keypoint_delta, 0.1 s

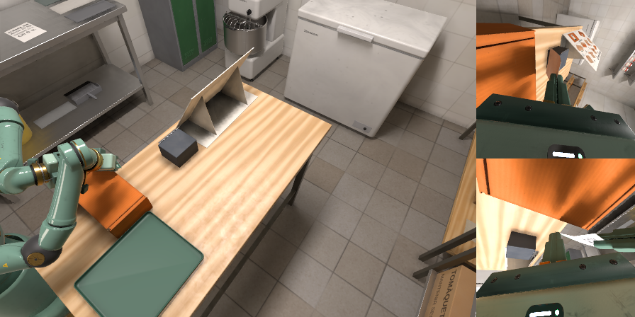R -440 749 501, -2 91 41, -100 0 -5, 0. L -521 737 511, 65 46 60, 34 -89 31, 0. Base. Camera 911, 0 81 59, 100 0 0

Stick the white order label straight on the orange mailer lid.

R501501501500499499500499499 L501500500501497502498505499 B493495502
